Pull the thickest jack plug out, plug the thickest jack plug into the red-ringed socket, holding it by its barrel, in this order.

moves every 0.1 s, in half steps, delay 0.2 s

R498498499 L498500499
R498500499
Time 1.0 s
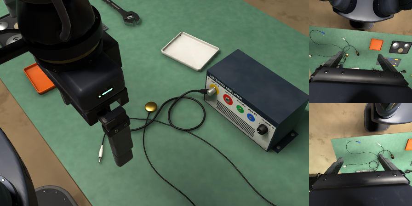C551 R476585309500600500436500577110e403538284 L427582377500600500436500577110e353539396

R504504501501502498500 L498498499
R514508502501504496500
R526516503504506493500
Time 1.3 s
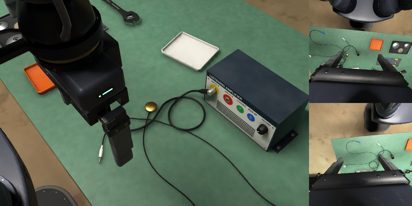C551 R476585309500600500436500577110e403538284 L428582377500600500436500577110e353539396

R538522504505506489500
R548530507506508487500e524502486
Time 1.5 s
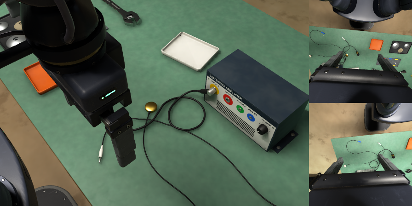C551 R479587310502600501438501578110e404538284 L428582377500600500436500577110e353539396

R560538510506512485500e531502483
R567542512508512484500e535502486
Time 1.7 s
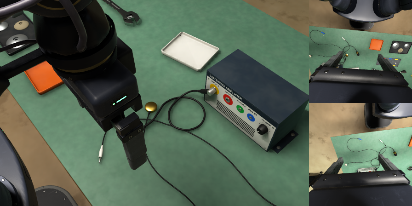C551 R483589310506600502439502580110e407538283 L427582377500600500436500577110e353539396

R573546513511514480500e537502487
R578552519512514478500e541504486
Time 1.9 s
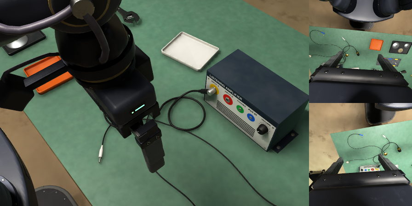C551 R491595312512599505444503583110e411539282 L428582377500600500436500577110e353539396

R582558526514516477500e545506487
R583560530517516476500e548508490
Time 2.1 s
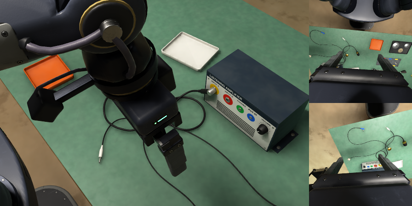C551 R498599313518598508448503585110e415539280 L428582377500600500436500577110e353539396

R583562539521516475500
R579562544523514475500
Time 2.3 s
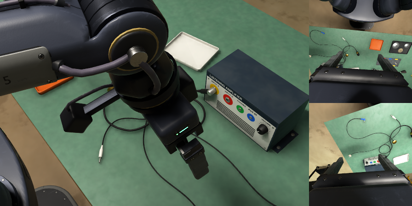C551 R506605316526596511453502588110e421540279 L428582377500600500436500577110e353539396

R572562548525512476500
R566562557528512474500
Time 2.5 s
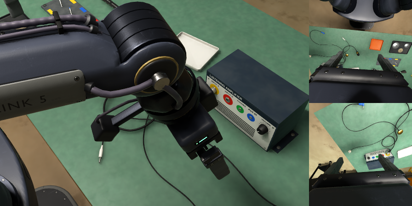C551 R515612320534592517458499591110e427541278 L428582377500600500436500577110e353539396

R558560563529512475500
R547556571533508478500e561520506
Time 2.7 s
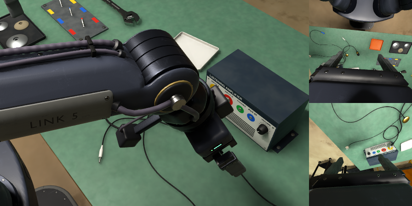C551 R523618325543587523461494592110e433543277 L428582377500600500436500577110e353539396

R534550575536506481500
R521546578538504483500
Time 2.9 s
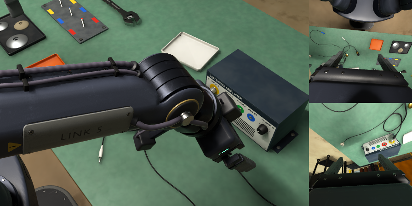C551 R529625332551581530464488593110e439545278 L428582377500600500436500577110e353539396

R509542577539502486500
R499536574540502488500
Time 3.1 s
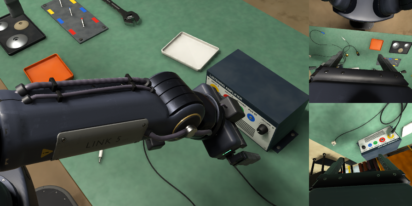C551 R532630340556573539465478591110e445547279 L428582377500600500436500577110e353539396

R489530574542500490500e553526518
R479524571541498494500e549526519
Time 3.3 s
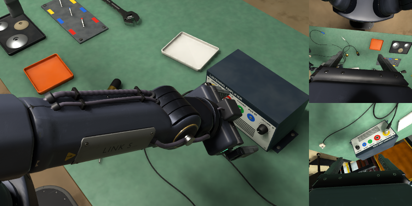C551 R533635348559564549464467587110e451550281 L428582377500600500436500577110e353539396

R469518568538496496500e546526521
R466514559538496498500e542526521
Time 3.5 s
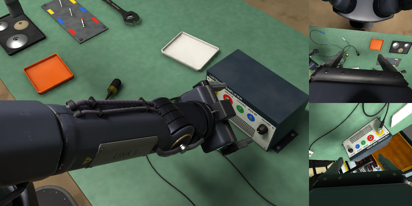C551 R532638355561555558463455581110e456553283 L428582377500600500436500577110e353539396

R463510552535494499500e538524520
R463506546532494502500e534524519
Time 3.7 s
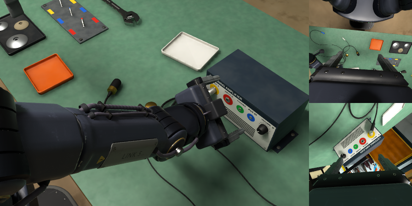C551 R529640362561545565462445574110e461555285 L428582377500600500436500577110e353539396

R463502540531494502500e530522518
R467500533526496503500e526518517
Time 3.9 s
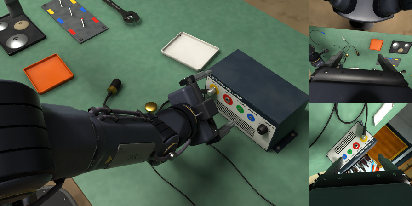C551 R525641367559537572460436566110e464557287 L428582377500600500436500577110e353539396

R468500527522496504500e521516516
R475498518518496503500e515512512
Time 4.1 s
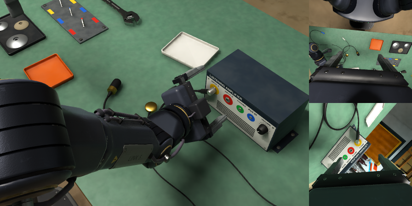C551 R522642371557530576460429558110e467559289 L428582377500600500436500577110e353539396

R480498513514496502500e512512509
R485498509508498500500
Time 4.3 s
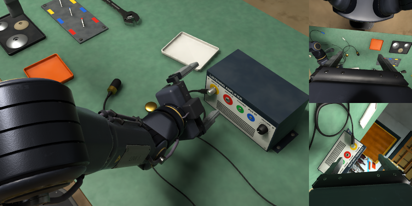C551 R519642374556525579461424552110e468561290 L428582377500600500436500577110e353539396

R493498504504500501500
hold
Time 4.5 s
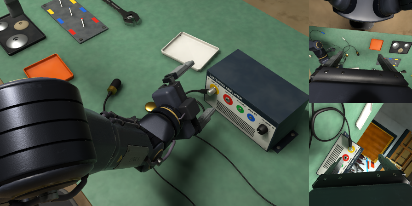C551 R517642375555522581460422548110e469562291 L428582377500600500436500577110e353539396

hold
hold
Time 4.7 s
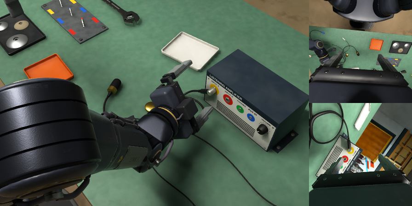C551 R517642375555521581461421547110e469562291 L428582377500600500436500577110e353539396

hold
hold
R496496499
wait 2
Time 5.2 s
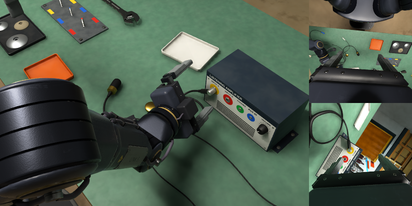C551 R517641375555521581461421547110e469561291 L428582377500600500436500577110e353539396

hold
R498506501500500500460
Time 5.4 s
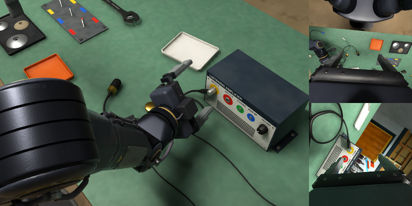C551 R517641375555521581461421547110e469561291 L428582377500600500436500577110e353539396

R497518503501500498460
R499530504501500498460
R500538506
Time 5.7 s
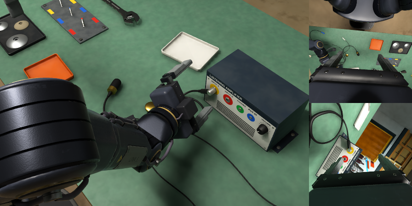C551 R517643376555521581461421547110e471563291 L428582377500600500436500577110e353539396

R504538509500498500460
R505536512500498500460
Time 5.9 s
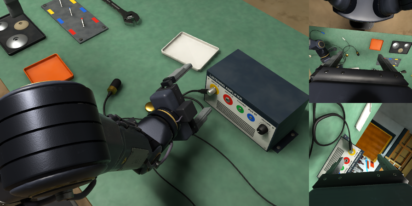C551 R517646376555521581460421547090e474566293 L428582377500600500436500577110e353539396

R508532517500500500460
R510530523500500500460
